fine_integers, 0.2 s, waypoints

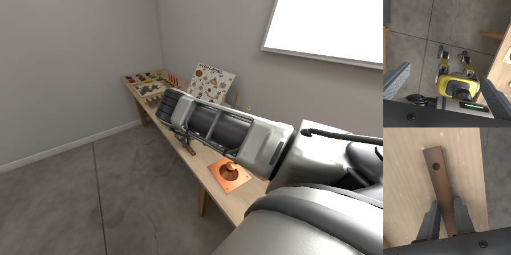R 532 -306 833, 0 0 -100, 1 100 0, 21. L 305 152 1414, 0 0 -100, 0 -100 0, 110. Base. Head -35 40. Camera 110 -49 1371, 63 -44 -64, -57 -82 0
53185,-30640,83330,-92,-31399,-9,2125,30527,15229,141412,-31409,-8,18,11000,0,0,0,-6091,6964

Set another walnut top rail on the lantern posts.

53184,-30643,84186,-97,-31397,-10,0,30525,15225,141412,-31408,-6,19,11000,3,1,1,-6082,6962
